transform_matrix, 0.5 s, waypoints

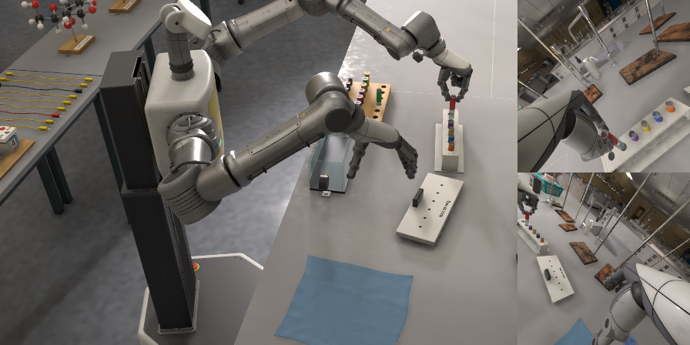R 521 -499 303, 0 0 -100, 100 0 0, 104, tips 9 -10 133, 25 112 135, 7 113 135, -11 113 131. L 818 11 142, 0 0 -100, -96 29 -1, 3, tips 16 -36 134, 17 -62 136, 7 -48 68, -11 -46 60. Base. Camera 331 -1611 1184, -5 79 -61, 100 -1 -9
right matrix: -0.001 1.000 -0.003 0.521 1.000 0.001 0.000 -0.499 0.000 -0.003 -1.000 0.303; gripper: 0.104; thumb: 0.009 -0.010 0.133; index: 0.025 0.112 0.135; middle: 0.007 0.113 0.135; ring: -0.011 0.113 0.131
left matrix: -0.295 -0.956 0.005 0.818 -0.956 0.295 -0.002 0.011 0.001 -0.005 -1.000 0.142; gripper: 0.003; thumb: 0.016 -0.036 0.134; index: 0.017 -0.062 0.136; middle: 0.007 -0.048 0.068; ring: -0.011 -0.046 0.060
base: 0.000 0.000 0.000

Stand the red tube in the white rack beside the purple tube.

right matrix: 0.000 1.000 -0.002 0.521 1.000 0.000 0.000 -0.499 0.000 -0.002 -1.000 0.303
left matrix: -0.294 -0.956 0.006 0.817 -0.956 0.294 -0.002 0.011 0.000 -0.006 -1.000 0.130; gripper: 0.000; thumb: 0.017 -0.050 0.130; index: 0.019 -0.048 0.131; ring: -0.011 -0.046 0.061
